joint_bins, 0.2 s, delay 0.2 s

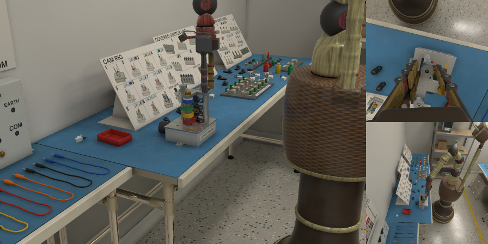R joints -27 2 37 105 1 37 -164, 438 212 195, -1 0 -100, -19 98 0, 36. Torso joints 281. Base. Camera -111 1580 615, 40 -85 -35, -91 -42 -2

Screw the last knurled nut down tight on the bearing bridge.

128 128 128 128 128 128 128 33 128 128 128 128
